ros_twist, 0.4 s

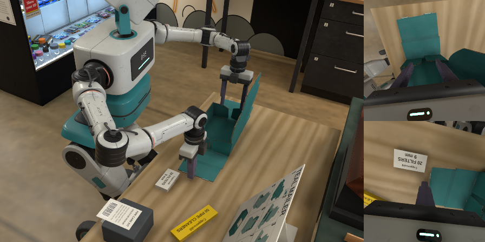R 419 -215 20, 0 0 -100, 11 99 0, 0. L 474 191 84, 1 -9 -100, 99 -11 2, 77. Base. Camera 647 -1099 939, -24 77 -60, 95 32 4

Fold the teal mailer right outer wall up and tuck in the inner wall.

right_twist: {linear: {x: 0.004, y: 0.002, z: -0.020}, angular: {x: 0.00, y: 0.00, z: 0.02}}
right_gripper: {position: 0.000}
left_twist: {linear: {x: -0.004, y: 0.001, z: 0.002}, angular: {x: 0.00, y: 0.01, z: 0.01}}
left_gripper: {position: 0.073}
cmd_vel: {linear: {x: 0.000, y: 0.000}, angular: {z: 0.000}}
